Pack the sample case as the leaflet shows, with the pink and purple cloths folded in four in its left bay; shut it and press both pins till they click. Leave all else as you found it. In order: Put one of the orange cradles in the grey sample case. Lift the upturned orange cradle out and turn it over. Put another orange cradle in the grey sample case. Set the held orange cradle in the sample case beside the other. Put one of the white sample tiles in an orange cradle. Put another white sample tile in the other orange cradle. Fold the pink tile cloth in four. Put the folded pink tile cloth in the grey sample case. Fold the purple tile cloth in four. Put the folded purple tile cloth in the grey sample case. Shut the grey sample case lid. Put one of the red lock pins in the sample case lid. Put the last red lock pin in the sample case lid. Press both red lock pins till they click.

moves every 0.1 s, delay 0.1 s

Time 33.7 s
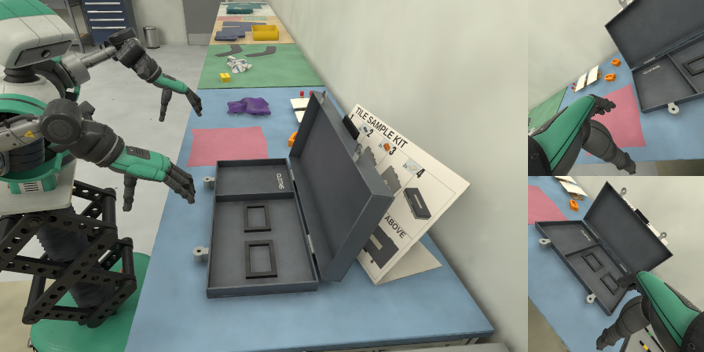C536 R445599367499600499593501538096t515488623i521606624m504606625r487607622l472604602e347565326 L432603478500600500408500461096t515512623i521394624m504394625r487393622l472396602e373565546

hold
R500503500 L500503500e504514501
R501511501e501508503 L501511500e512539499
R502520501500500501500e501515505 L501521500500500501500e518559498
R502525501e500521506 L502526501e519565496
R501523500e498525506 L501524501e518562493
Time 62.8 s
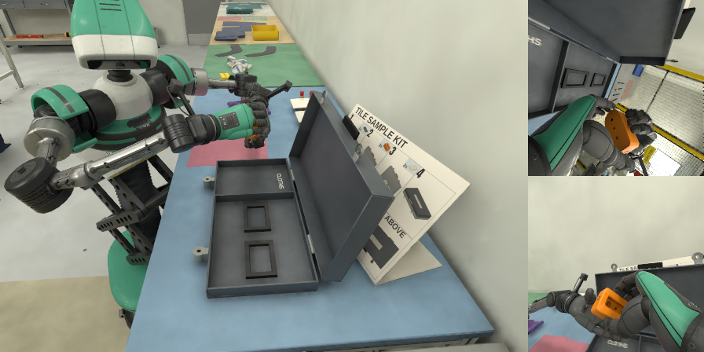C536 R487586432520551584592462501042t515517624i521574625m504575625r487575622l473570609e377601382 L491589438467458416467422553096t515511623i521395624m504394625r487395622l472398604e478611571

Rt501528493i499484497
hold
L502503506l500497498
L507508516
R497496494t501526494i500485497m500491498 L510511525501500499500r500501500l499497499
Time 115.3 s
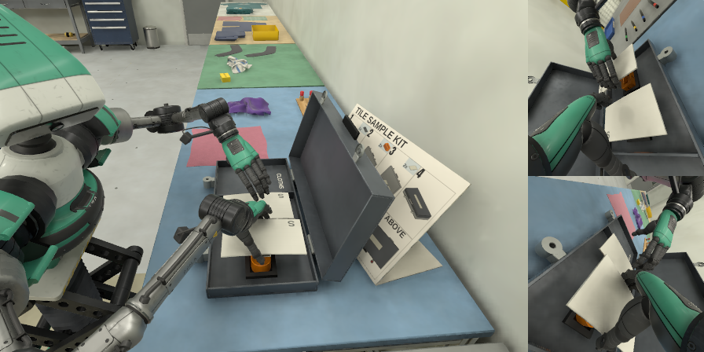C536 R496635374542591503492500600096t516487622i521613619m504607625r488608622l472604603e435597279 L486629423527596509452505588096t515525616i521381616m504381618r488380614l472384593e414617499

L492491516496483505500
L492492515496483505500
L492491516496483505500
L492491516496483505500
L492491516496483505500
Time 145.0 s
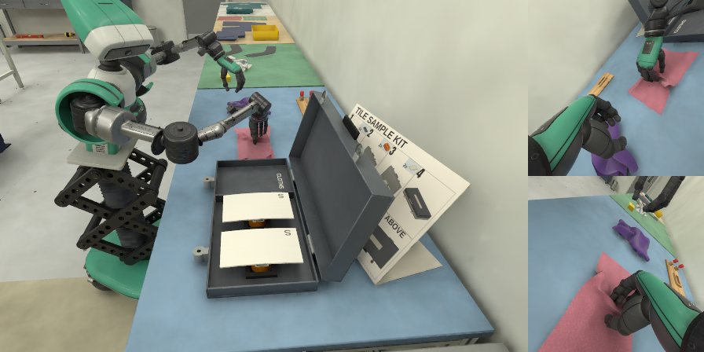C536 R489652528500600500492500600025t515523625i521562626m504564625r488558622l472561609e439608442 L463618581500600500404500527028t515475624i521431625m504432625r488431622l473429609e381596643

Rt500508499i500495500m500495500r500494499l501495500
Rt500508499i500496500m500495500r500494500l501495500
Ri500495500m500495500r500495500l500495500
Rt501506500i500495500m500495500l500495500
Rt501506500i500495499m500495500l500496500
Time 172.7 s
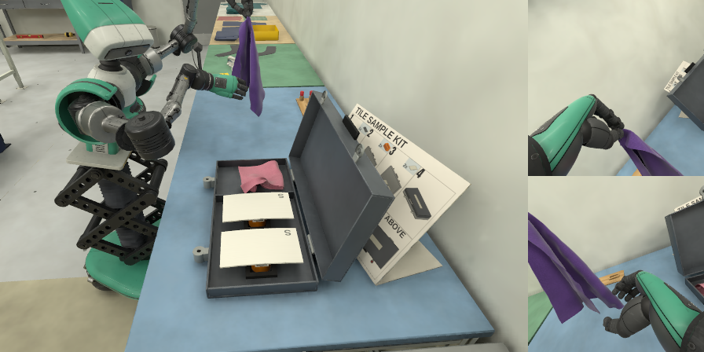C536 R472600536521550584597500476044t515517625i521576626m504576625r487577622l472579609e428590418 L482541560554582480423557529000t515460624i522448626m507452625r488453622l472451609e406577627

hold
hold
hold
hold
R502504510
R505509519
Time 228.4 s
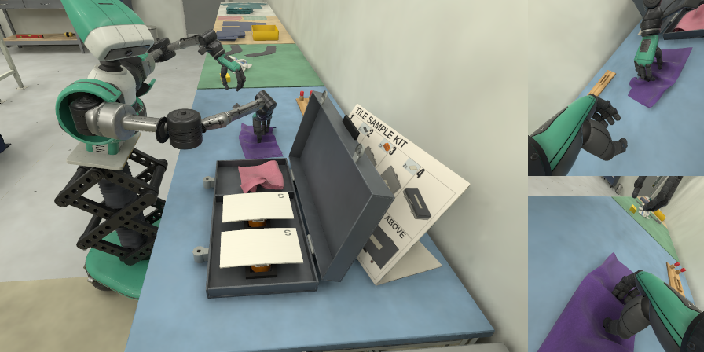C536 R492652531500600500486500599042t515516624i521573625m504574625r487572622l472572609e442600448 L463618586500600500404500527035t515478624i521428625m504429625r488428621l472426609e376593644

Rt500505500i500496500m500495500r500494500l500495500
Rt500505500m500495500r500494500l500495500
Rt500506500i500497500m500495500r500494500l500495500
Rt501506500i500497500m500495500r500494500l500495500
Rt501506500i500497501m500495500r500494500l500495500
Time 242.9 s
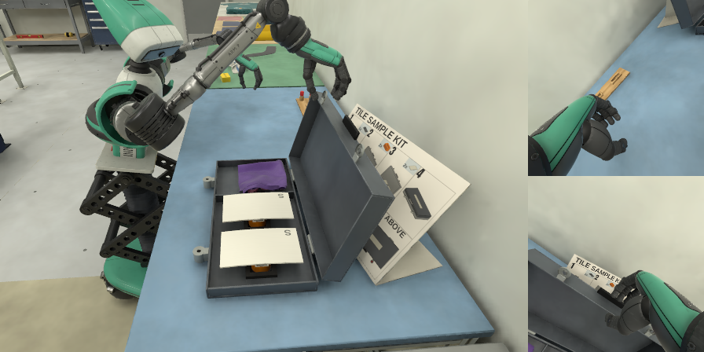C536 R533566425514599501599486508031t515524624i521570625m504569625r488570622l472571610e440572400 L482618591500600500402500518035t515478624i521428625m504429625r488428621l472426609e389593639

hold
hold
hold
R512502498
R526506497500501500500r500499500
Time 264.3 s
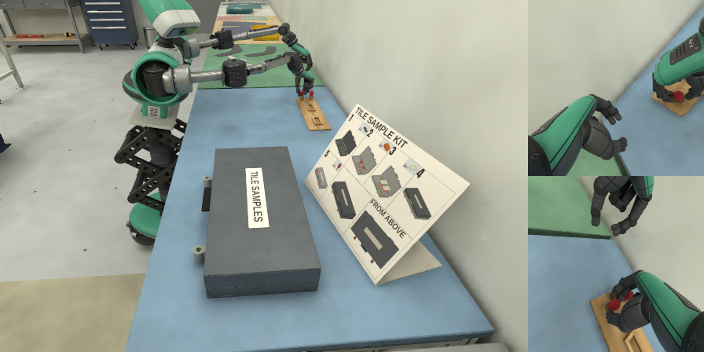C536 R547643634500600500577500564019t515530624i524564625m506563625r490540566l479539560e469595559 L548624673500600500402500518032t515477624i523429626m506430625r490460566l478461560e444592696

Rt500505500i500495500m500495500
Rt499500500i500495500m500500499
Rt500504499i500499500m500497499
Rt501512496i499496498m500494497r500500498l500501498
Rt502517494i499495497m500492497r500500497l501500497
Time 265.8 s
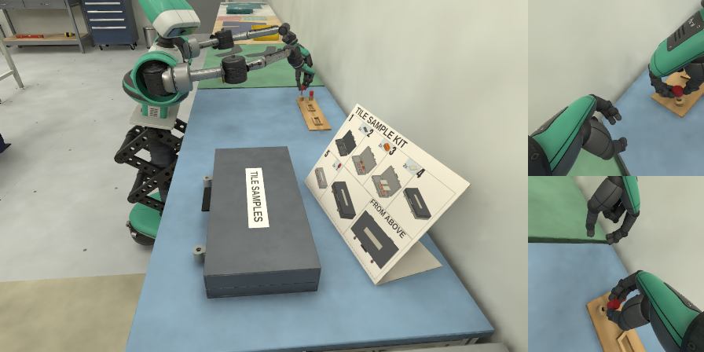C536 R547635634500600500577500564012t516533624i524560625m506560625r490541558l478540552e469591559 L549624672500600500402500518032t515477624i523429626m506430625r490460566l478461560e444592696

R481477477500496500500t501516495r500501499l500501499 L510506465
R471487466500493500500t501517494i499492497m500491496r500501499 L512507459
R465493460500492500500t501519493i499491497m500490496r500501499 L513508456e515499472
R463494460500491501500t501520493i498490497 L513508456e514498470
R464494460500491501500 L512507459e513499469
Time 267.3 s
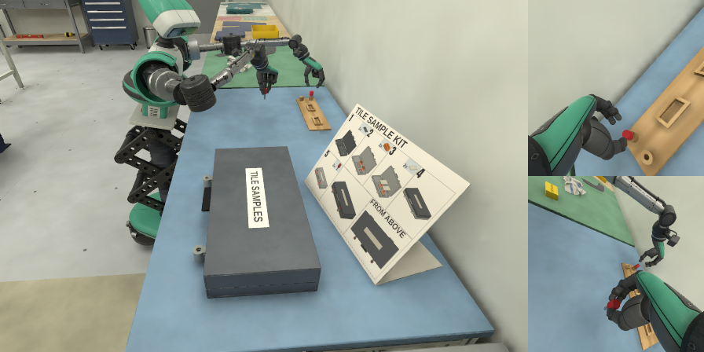C536 R499621580501600501547499588011t516533624i523560625m506560626r490542556l478541551e446589487 L560632636500600500402500518032t515477624i523429626m506430625r490460566l478461560e457593669

R481498479499495501500
R490499489
hold
hold
hold
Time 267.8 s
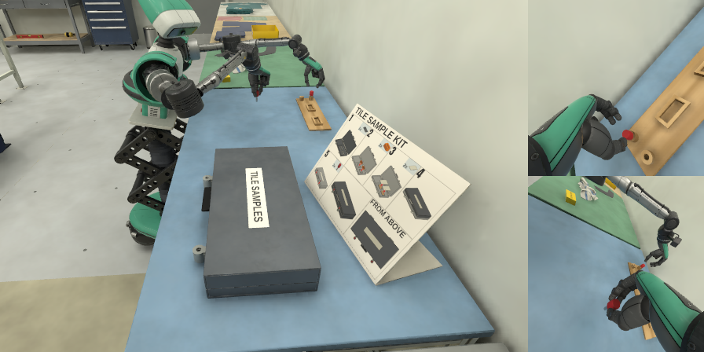C536 R490619570500600500540500591011t516533624i523560625m506560626r490542556l478541551e436590480 L560632636500600500402500518032t515477624i523429626m506430625r490460566l478461560e457593669

L499508501i500501499
L499517502
L499520502
L499516501
L499513500
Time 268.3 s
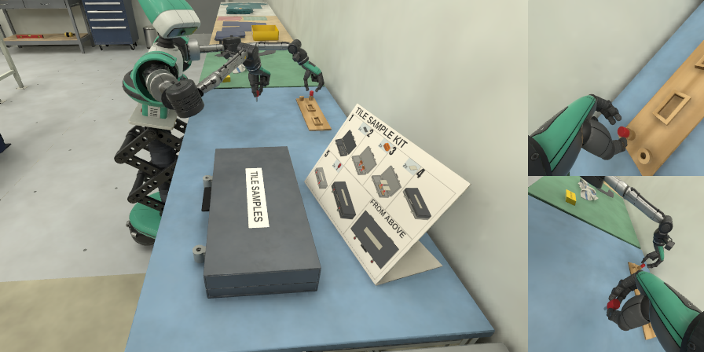C536 R490620570500600500540500591011t516533624i523560625m506560626r490542556l478541551e437590480 L560638637500600500402500518032t515477624i523430625m506430625r490460566l478461560e457596670

L499511500
L500507500
hold
hold
Lt500498500i500501500m500502500
Lt500495500i500503500m500505500
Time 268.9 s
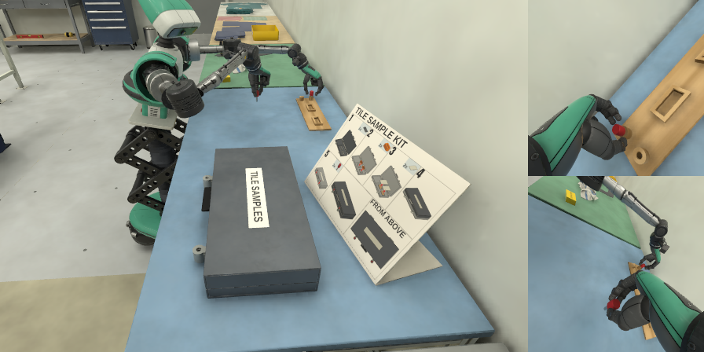C536 R490620570500600500540500592011t516533624i523560625m506560626r490542556l478541551e437590480 L560642637500600500402500518031t515477624i523430625m506430625r490460566l478461560e457598671

hold
Lt500496500i500503500m500505500
Lt500496500i500503500m500505500
Li500503500m500505500
Lt500496500i500503500m500505500
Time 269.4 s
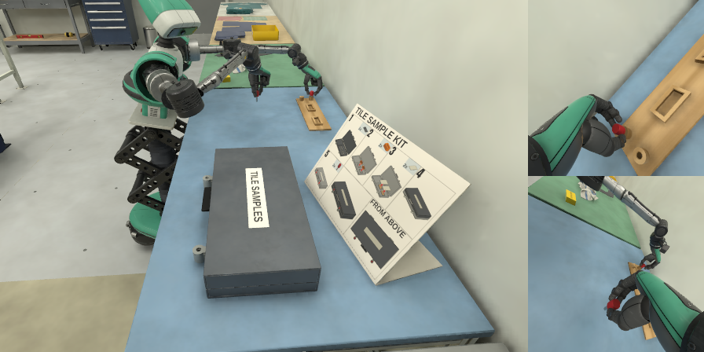C536 R490620570500600500540500592011t516533624i523560625m506560626r490542556l478541551e437590480 L560642637500600500402500518019t515470624i523435625m506437625r490460566l478461560e457598671

Lt500496500i500503500m500505500
Lt499501500i500503501m500500499
Li500503501m500499500
Li500504500
Rt500519493 Li500506500
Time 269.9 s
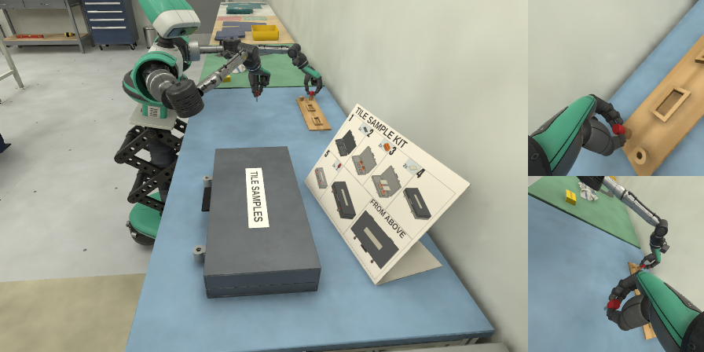C536 R490620570500600500540500592011t516533624i523560625m506560626r490542556l478541551e437590480 L560642637500600500402500518016t515470625i523439626m506439625r490460566l478461560e457598671

Li500506500
Lt501494499i500502499m500503499
Lt502488497i499503498m500505498r500500498l501500498
Lt502483495i499505497m499507497r500500497
Lt502486496i499507497l501499497
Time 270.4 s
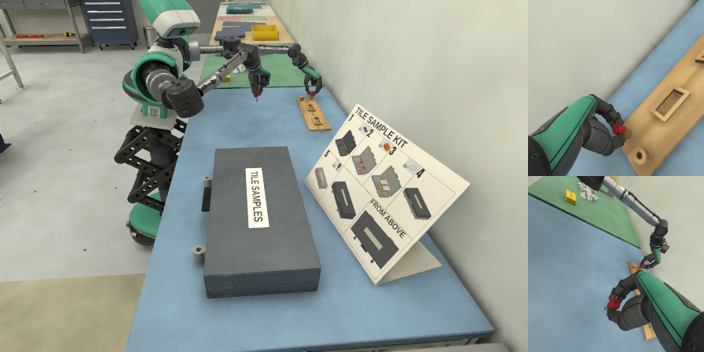C536 R490620570500600500540500592011t515533624i523560625m506560626r490542556l478541551e437590480 L560642637500600500402500518013t515469624i524441626m507440625r490459565l479461558e457598671

Li498508497m499507497r500500497
L499498500t501487496i498508497r500500497l500500498
L499492500l500500498
L500485500r500500497l500500498
L500480500
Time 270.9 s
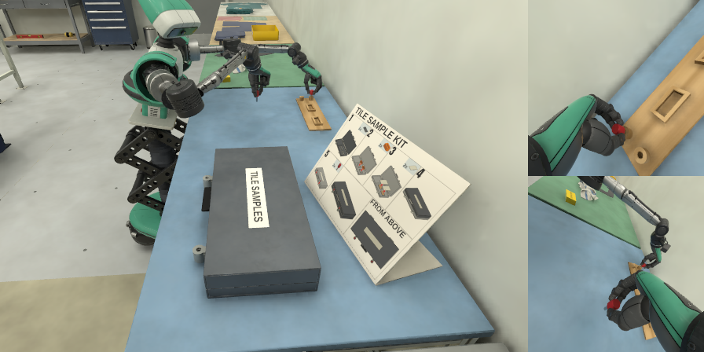C536 R490620570500600500540500592011t515533624i523560625m506560626r490542556l478541551e437590480 L560640637500600500402500518012t515468624i523442625m506441625r491460561l479460555e457597671

L498478500r499500497l500499498
L492473501500502500500
L483471502500505500500e493486521
R499499500 L468477504500509500500t501485496r500499499l500499498
L453487506500513500500t501484495i499509497m500507497
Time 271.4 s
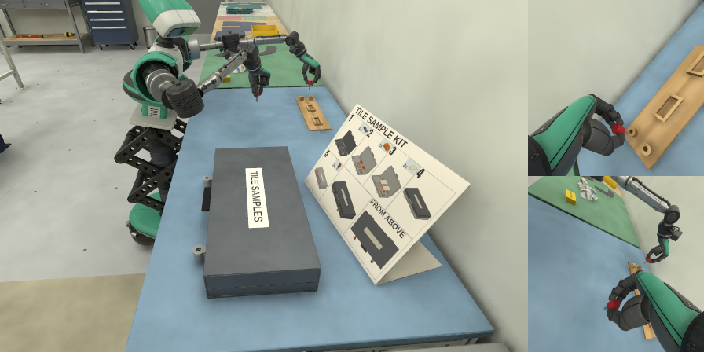C536 R491620570500600500540500592011t515533624i523560625m506560626r490542556l478541551e437590480 L555627637500600500403500523012t515468624i523442625m506441625r490460558l478459552e455592675

L445494506499515501500t501482494i498510496m500508496r500499499
L444495506499515501500t502481493i498511496m500509496r500499499
L445495506500515501500e470502540
L446495506500516501500r500498499e471500534
L446494506500516502500e469501531
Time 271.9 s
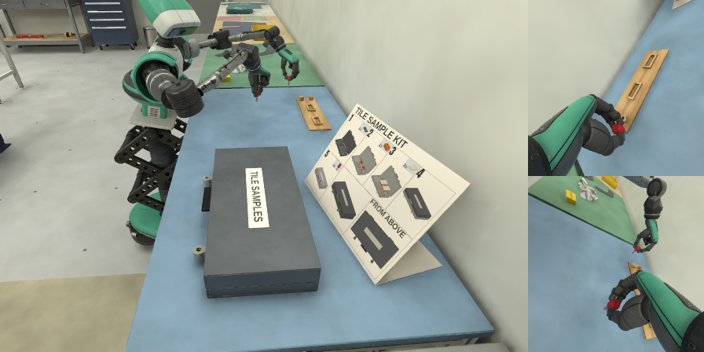C536 R490620570500600500540500592011t515533624i523560625m506560626r490542556l478541551e436590480 L527624640501600501412501548011t515468624i524442625m506441625r490458556l478458551e441593700

L445495506500515502500
L445495506499515501500
L446495505499516501500
L446495505500516502500
L448494505500515502500
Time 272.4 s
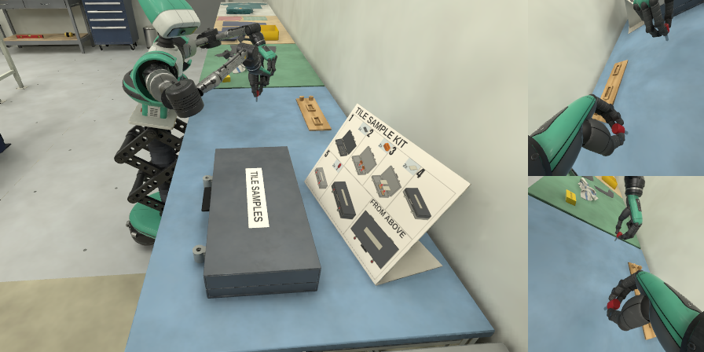C536 R490619570500600500540500592011t515533624i523560625m506560626r490542556l478541551e436590480 L499621643501600500429501570011t515468624i524442625m506441625r490457556l478458551e424595715

L458496505500512501500
L470497504500509501500e479497509
L484499502
L494499500
Lt501484495i498509497m500507497
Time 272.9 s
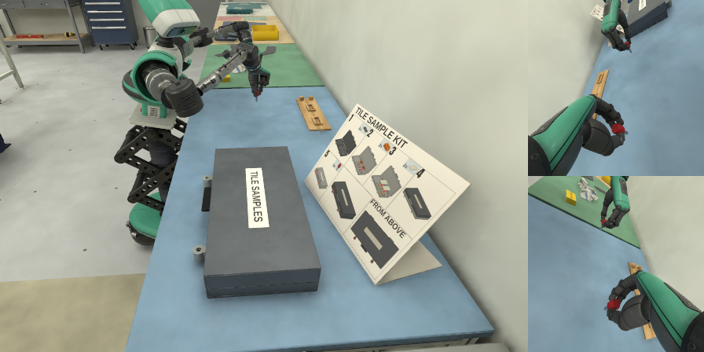C536 R490619570500600500540500592011t515533624i523560625m506560626r490542556l478541551e436590480 L482619644501600500441500580011t515468624i524442625m506441625r490457556l478458551e411594721

Lt501487497i498508498m500506498
Rt501518494i499489496 Li498508497
Lt501487496
hold
B499497500
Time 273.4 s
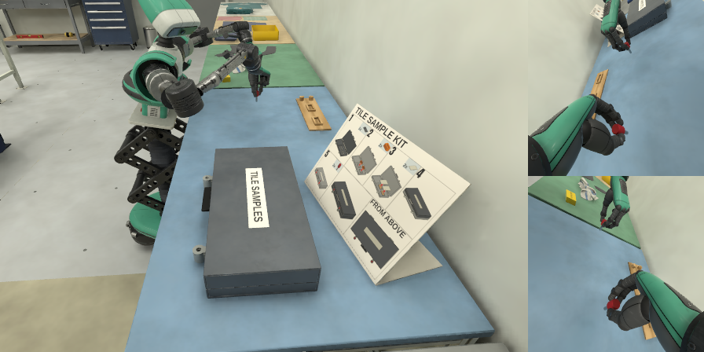C536 R490619570500600500540500592011t515533624i525559625m506560626r490542556l478541551e436590480 L482619644500600500441500580012t514468624i523442625m506441625r490457556l478458551e411594721

B498492500
B497488500
B496484499
B495480499
B494476500
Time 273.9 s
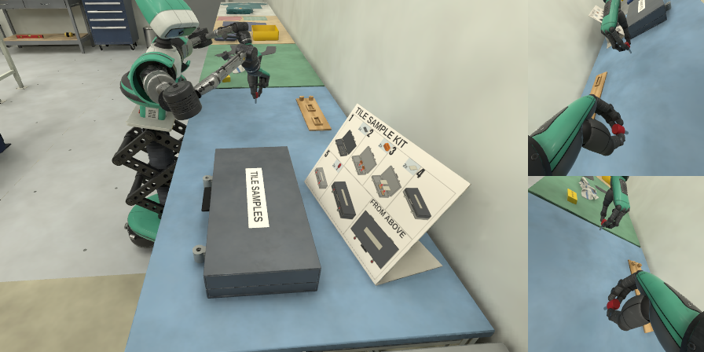C536 R489619564500600500540500591011t515533624i525559625m506560626r490542556l478541551e435590475 L481619638500600500441500581012t514468624i523442625m506441625r490457556l478458551e411594716

B493472500
L500499499 B492468499
B491465499
B490462499
B489458499
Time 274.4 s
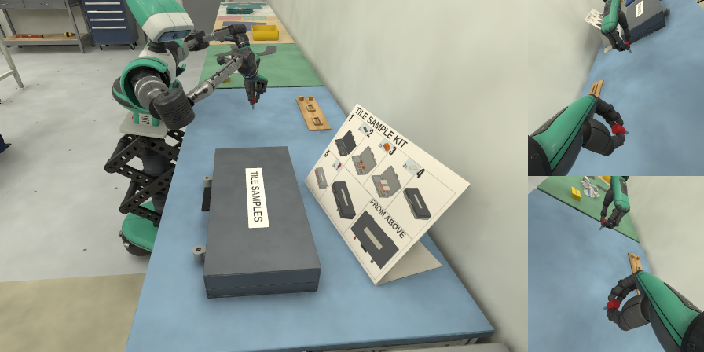C536 R487619547500600500541500591011t515533624i525559625m506560626r490542556l478541551e433590459 L479619622500600500441500581012t514468624i523442625m506441625r490457556l478458551e409594700

B488455499
Rt502519494i497490496 B488452499
B487450498
B486448498
B486446499
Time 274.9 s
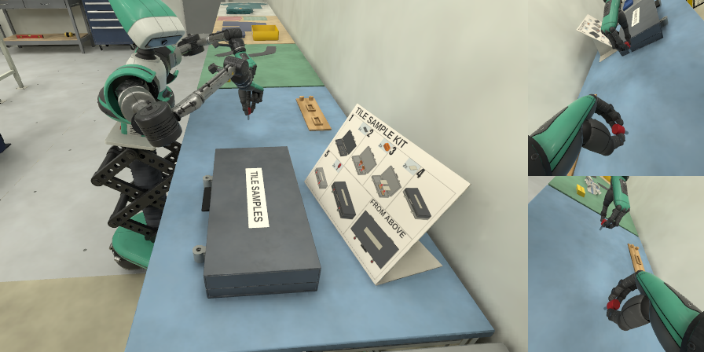C536 R483620521500600500541500591011t515533624i524559625m506559625r490542556l478541551e429590434 L476619595500600500441500581012t514468624i523442625m506441625r490457556l478458551e406594675

B486444499
Rt501514496i499493497m499493497r499501500 B485442498
B484441498
Rm500493497 B484440499
B485439499
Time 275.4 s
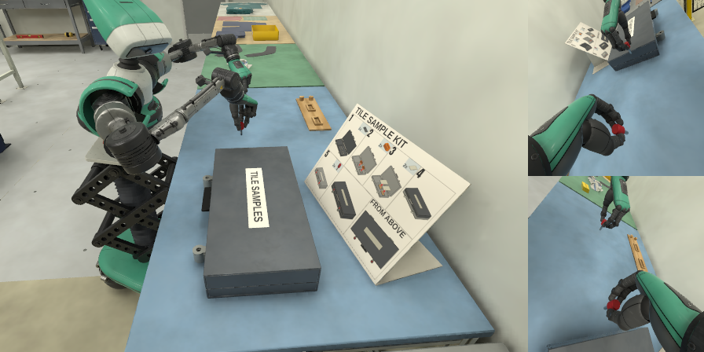C536 R478620493500600500542500591012t515532625i524559625m506559625r490543556l478541551e423590403 L471619567500600500442500581012t514468624i523442625m506441625r490457556l478458551e401594644

B485439498
B484439498
B484439499
B484439499
B484440498
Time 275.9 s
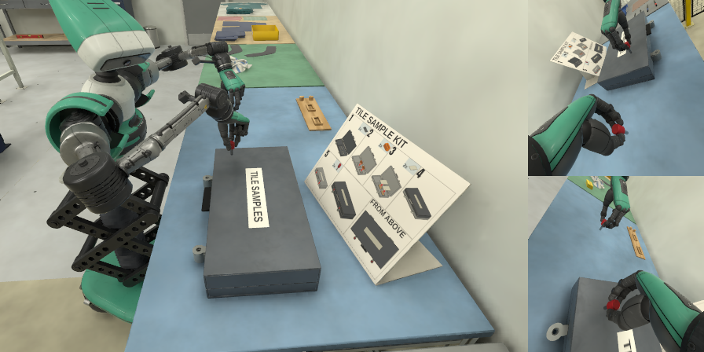C536 R472619456500600500542500591012t516532625i524559625m506559625r489543556l478541551e417590370 L466619530500600500442500582012t514468624i523442625m506441625r490457556l478458551e397594611

B485441498
B485442499
B485444499
B486446498
B487448498
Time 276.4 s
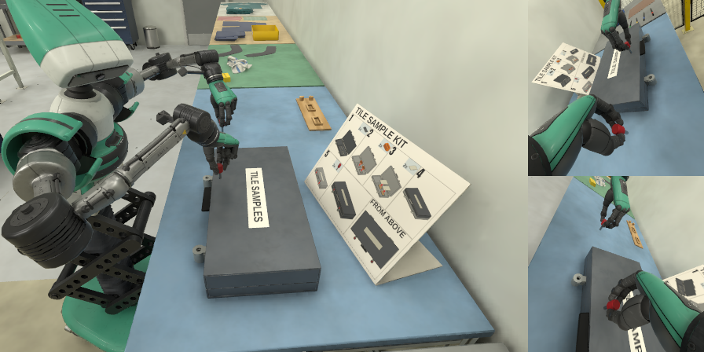C536 R467619424500600500543500590012t516532625i524559625m506559625r489543556l478541551e411590338 L460619498500600500443500582012t514468624i523442625m506441625r490457556l478458551e392594579

B487450499
B488453499
B489456499
B489459499
B490462499
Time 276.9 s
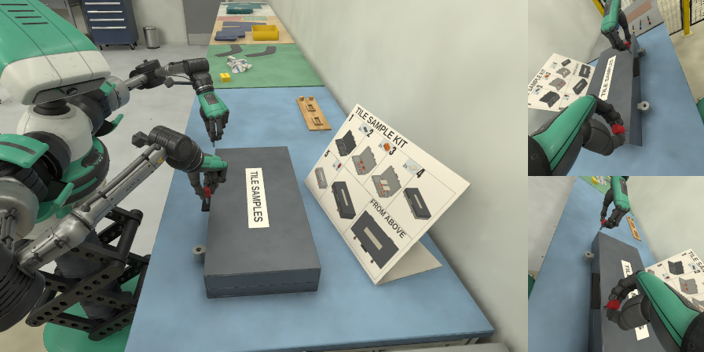C536 R462619400500600500543500590012t516532625i524559625m506559625r489543556l478541551e406590311 L457619474500600500443500582012t514468624i523442625m506441625r490457556l478458551e388594553

B491465499
B492468499
B493472499
B494477500
B495481500
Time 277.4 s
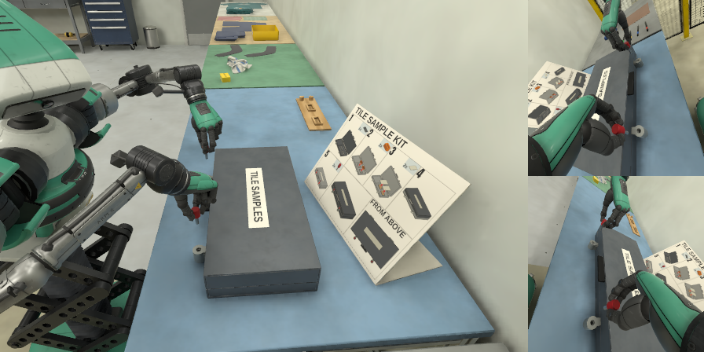C536 R459619381500600500543500590012t516532625i524559625m506559625r489543556l478541551e402590293 L453619455500600500443500582012t514468624i523442625m506441625r490457556l478458551e385594534

B496484499
B497488499
B498493500
hold
hold
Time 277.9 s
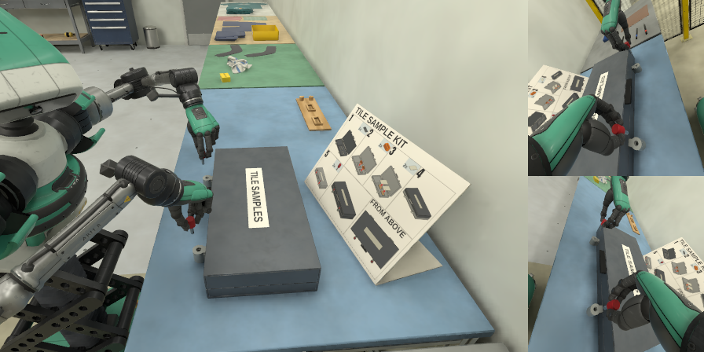C536 R458619373500600500543500590012t516532625i524559625m506559625r489543556l478541551e401590285 L452619447500600500443500582012t514468624i523442625m506441625r490457556l478458551e384594526

hold
hold
hold
hold
hold
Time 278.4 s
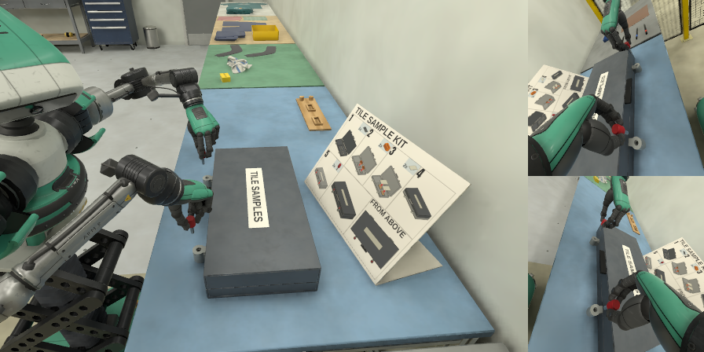C536 R458619373500600500543500590012t516532625i524559625m506559625r489543556l478541551e401590285 L452619448500600500443500582012t514468624i523442625m506441625r490457556l478458551e384594526

hold
R498509503 L498508505
R497518505 L496517509
R498521504 L496522508
R499519502 L498520503
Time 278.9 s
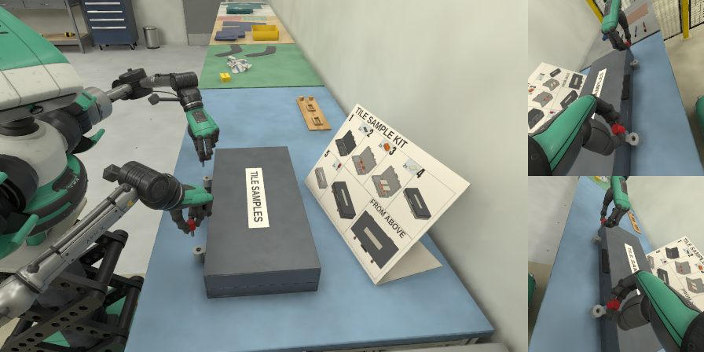C536 R457623374500600500543500590012t516532625i524559625m506559625r489543556l478541551e401591285 L451623450500600500443500582012t514468624i523442625m506441625r490457556l478458551e381595527

R500512500t502515495i498494498 L500513500
hold
hold
L499499500
R500500500500499500500 L499500500500501500500
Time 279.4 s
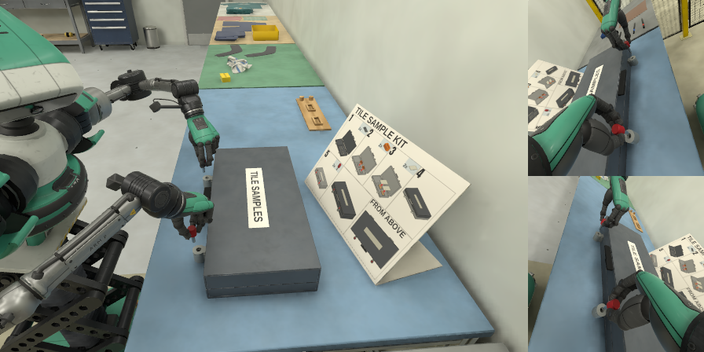C536 R457629375500600500543500590012t517533624i523560625m506559625r489543556l478541551e400593285 L451629451500600500443500582012t514468624i523442625m506441625r490457556l478458551e380597528

R501503501500495500500 L501502500500506500500
R503507501499490500500 L503505501500510500500
R504509502499487499500t500514496i499492498 L504508502500513500500
R503510502499486499500 L504508501501514500500
R502508502499488499500 L503506501501512500500
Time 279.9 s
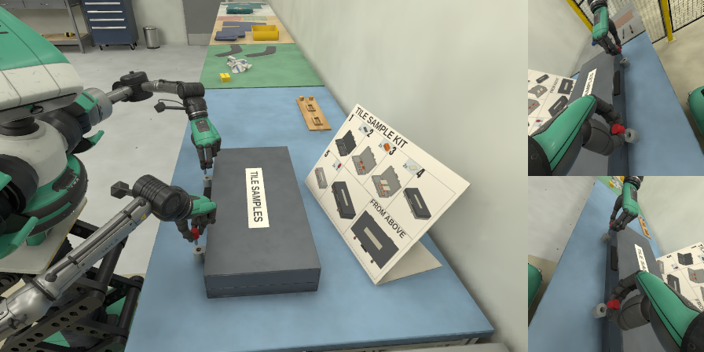C536 R458631375501600499532501595012t517533624i524560625m506559625r489543556l478541551e402594286 L452631451500600500454500589012t514468624i523442625m506441625r490457556l478458551e381598527

R502506501499491500500 L502505501500509500500
R501506500499495500500 L501506501500505500500
R500507500 L500507500
R499508500 L500508500
R499508500 L499508500
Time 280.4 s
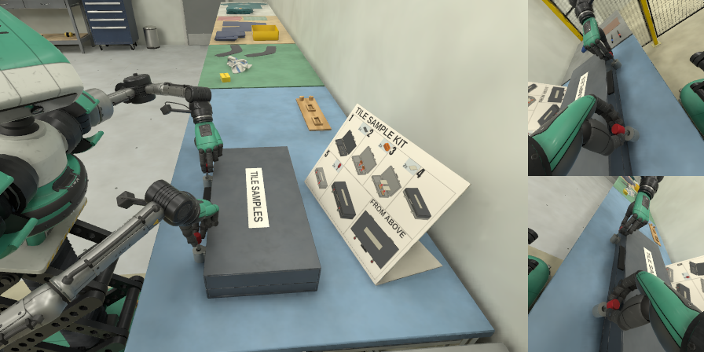C536 R459635376501600497518502598012t517532625i524559625m506559625r489543556l478541551e405595288 L453634451500600501467499594012t514468624i523442625m506441625r490457556l478458551e384599526

R500508500t499514495 L499508500
R500508500 L500508500
R500509500t499515495 L500509500t502485496m500507497
R500510500t500517495i498492497m499492497 L500510500t503483494i499508497m500508496
R501506500t500519493i498491496m499491496 Lt503481494i499509497
